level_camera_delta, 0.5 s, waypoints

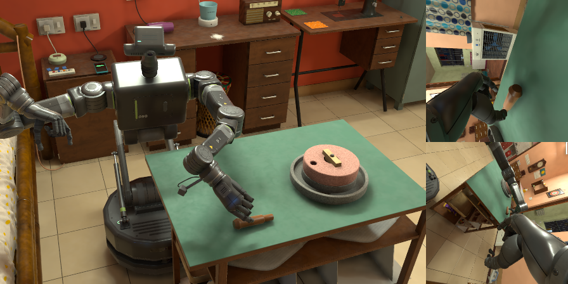R -484 814 1215, 17 91 -37, 96 -7 26, 50, tips 15 2 124, 15 91 125, 6 43 74, -10 40 66, -21 39 60. L 118 958 1065, 65 73 22, -33 0 94, 31, tips 15 -15 124, 15 -78 125, 6 -43 75, -10 -40 66, -22 -39 60. Base. Camera 1015, 1 55 84, 100 -2 0

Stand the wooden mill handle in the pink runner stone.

R501500500500500500499t500501501i500499500m500500500r500500500l500500500 L510539505501500501499t500500500i500500500m500500500r500500500l500500500 B500500500
